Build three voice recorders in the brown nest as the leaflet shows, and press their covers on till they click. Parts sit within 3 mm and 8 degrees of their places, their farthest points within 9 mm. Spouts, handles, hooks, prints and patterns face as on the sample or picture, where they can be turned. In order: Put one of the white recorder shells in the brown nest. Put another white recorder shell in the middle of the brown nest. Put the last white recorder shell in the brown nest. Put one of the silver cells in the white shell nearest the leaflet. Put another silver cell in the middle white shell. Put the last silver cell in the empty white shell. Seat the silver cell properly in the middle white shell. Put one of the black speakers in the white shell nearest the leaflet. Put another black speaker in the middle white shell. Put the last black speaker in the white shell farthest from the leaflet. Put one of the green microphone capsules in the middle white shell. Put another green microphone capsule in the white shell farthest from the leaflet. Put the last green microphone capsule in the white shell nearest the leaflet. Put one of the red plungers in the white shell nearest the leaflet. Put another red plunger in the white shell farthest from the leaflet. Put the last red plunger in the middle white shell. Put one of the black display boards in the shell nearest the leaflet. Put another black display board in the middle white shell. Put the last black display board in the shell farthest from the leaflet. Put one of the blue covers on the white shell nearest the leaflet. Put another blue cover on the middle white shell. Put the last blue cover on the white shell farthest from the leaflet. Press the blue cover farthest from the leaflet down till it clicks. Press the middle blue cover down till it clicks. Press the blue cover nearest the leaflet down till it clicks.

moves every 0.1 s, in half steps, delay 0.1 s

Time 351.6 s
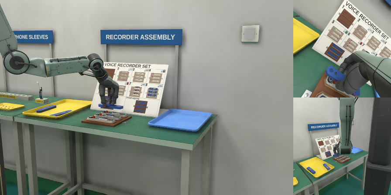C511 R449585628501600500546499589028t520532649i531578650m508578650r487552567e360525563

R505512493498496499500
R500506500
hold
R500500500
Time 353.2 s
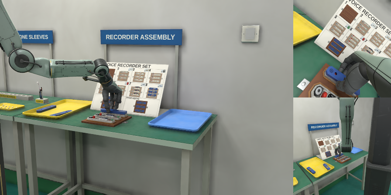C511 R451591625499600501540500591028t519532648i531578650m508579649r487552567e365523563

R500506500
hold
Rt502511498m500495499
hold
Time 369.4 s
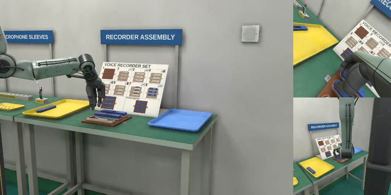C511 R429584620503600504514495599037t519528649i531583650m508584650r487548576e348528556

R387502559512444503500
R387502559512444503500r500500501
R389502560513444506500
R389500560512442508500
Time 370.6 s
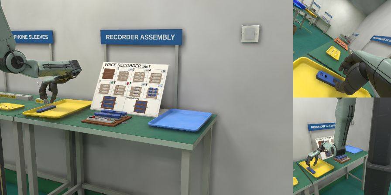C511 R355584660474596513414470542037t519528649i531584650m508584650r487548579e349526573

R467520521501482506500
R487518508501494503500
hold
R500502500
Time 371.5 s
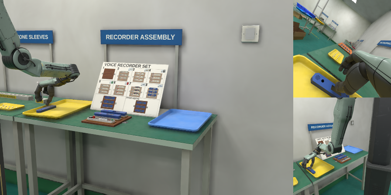C511 R348589663469595511411468531037t519528649i531584650m508584650r487548579e351523582

R500516500
R498520499
R500518500
R498516499
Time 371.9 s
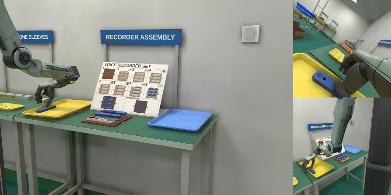C511 R349591663470595511411468531035t520530649i531584650m508584650r487548579e352522583

R502516497t499498500
R509514494
R521512490t499494501
R531510487t499491502
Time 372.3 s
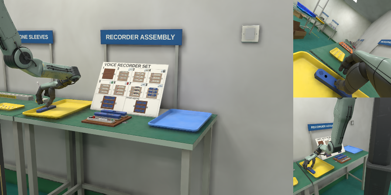C511 R351592663470595511411468531028t520537647i531584650m508584650r487548579e352522583

R530508489t499487503
R520506492t499484503
R511502495t499482503
R504496498t499481503
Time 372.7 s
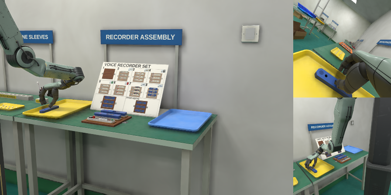C511 R356592661469595511411467531028t520536647i531584650m508584650r487548579e355521584

R499492497t499482502
R501490496498500499500t499485501
R502492489495500489500
R505494482491500477500t500501500
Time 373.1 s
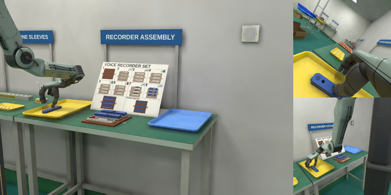C511 R356590660471595510410469532046t519518649i531584650m508584650r487548579e354522583

R505496475488500468500t501509500
R506498470487500462500t501511499
R506504477490500472500
R503506488494500484500
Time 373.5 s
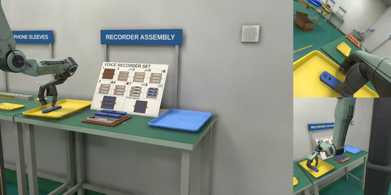C511 R359590654495600502406495534039t520526649i531584650m508584650r487548579e348525576

hold
R502502501
hold
hold
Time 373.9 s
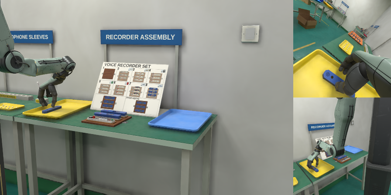C511 R359591653500600500406500534037t520528649i531584650m508584650r487548579e346526575

hold
R504506498t500499500i500502500m500502500
R508514496
R509522497
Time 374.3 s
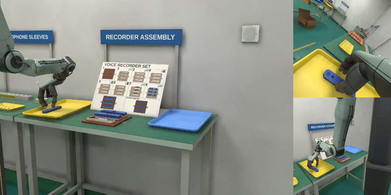C511 R360592653500600500406500534038t520528648i531585650m508585650r487548579e346526575

R507526497
R504522498
R501514498
hold
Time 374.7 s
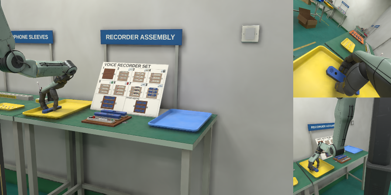C511 R361597652500600500406500534040t520527649i531586650m508586650r487548579e347525575

hold
Rt500503500i500497500m500496500
Rt500505500i500496500m500495500
Ri500496500m500495500
Rt500504500i500496500m500495500
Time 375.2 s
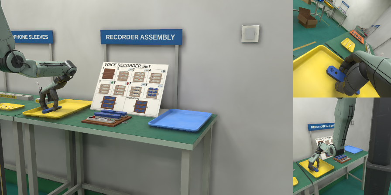C511 R361597652500600500406500534037t520528649i531584650m508584650r487548579e347525575

Rt500504500i500496500m500495500
Rt500499500i500496500m500499499
Ri500495500
Rt500504499i500499500m500497499
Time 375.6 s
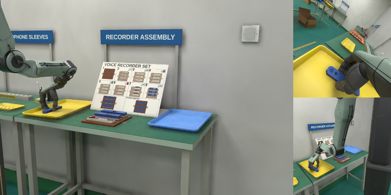C511 R361597652500600500406500534030t520530649i531579650m508579650r487548579e347525575

Rt500509498i500499499m500495499r500501498
Rt501513498i499498499m500494499r500500496
Ri499497499
Rt501511498i499496499r500500497
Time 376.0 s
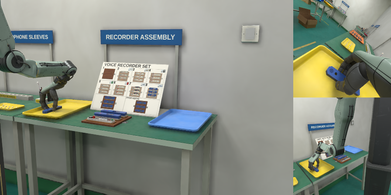C511 R361597652500600500406500534028t520531648i531579650m508578650r487549577e347525575

Rm500494498r500500497
Rr500500497
Rr500500497
R499498502r500501497
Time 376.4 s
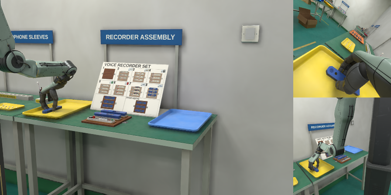C511 R361597652500600500406500534028t520532649i530579650m508579650r487549573e347525575

R499490502
R504474498500502500500t500510498r500501497
R510454492500506500500
R527446482500516500500
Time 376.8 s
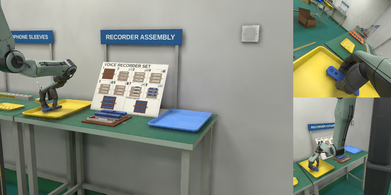C511 R361594652500600500406500534028t520532649i530579650m508579650r487550570e347526575

R551454464500530500500r500502498
R571470449500542500500
R585486439500552500500
R591496434498556499500
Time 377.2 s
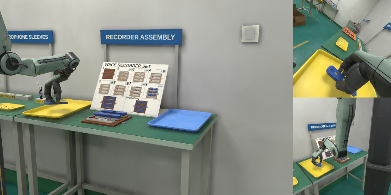C511 R372584645500600501415499553027t519532649i530579650m508578650r487551567e345528567

R591500434498558499500
R593502435498558499500
R594502433498558499500
R594502433499558497500
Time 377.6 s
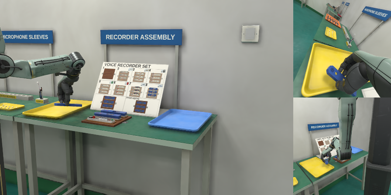C511 R392584631499600501446499584027t519532649i530579650m508578650r487552567e343529558

R596500434499556497500
R594500433498556499500
R594502433498558499500
R593502435498558496500
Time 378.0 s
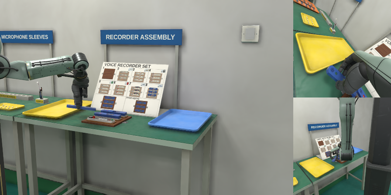C511 R413584616499600501487499599027t519532649i530579650m508578650r487552567e342529554

R593502435498558496500
R582506440498552499500
R567512451498542499500
R549516468497528498500
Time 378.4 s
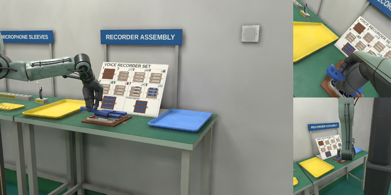C511 R432584602500600501529499596027t519532649i530579650m508578650r487552567e344529552

R526518484498514496500t502510498i500496499m499494498
R509514494499506497500
R499508497
hold
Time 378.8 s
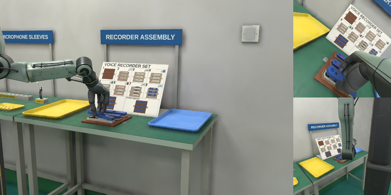C511 R439588597501600500542500591027t520532649i531579650m508578650r487552567e346529552

R500500500
hold
hold
R500498500499500497500
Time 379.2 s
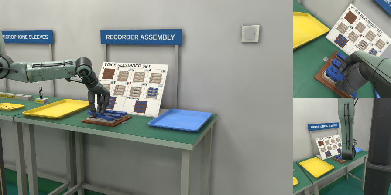C511 R439588597501600500542500591027t521532649i531579650m508577650r487552567e346529552

R497494501500498493500
R496496499500496486500
R494498498501494481500
R494498498501494484500
